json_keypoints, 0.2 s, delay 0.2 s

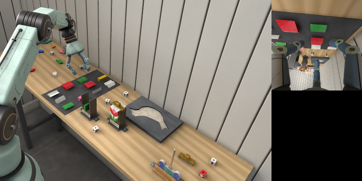R 514 271 85, 1 -50 -86, 90 -37 23, 73, tips 0 -44 146, 39 22 146, -38 22 147. Base. Camera -158 -640 820, 62 50 -61, 67 -74 8
{"arm": {"points": [513.2, 331.4, 188.5, 472.3, 288.2, 74.3, 556.3, 253.7, 95.3], "thumb": [0.0, -44.4, 146.4], "index": [38.9, 22.4, 146.3], "middle": [-38.5, 22.2, 146.6]}, "base": [0.0, 0.0, 0.000]}

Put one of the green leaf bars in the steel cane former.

{"arm": {"points": [515.5, 334.5, 171.3, 476.2, 293.5, 55.8, 557.9, 255.7, 78.8], "thumb": [0.0, -43.8, 146.1], "index": [38.6, 22.3, 146.2], "middle": [-39.3, 21.7, 146.6]}, "base": [0.0, -0.1, 0.000]}
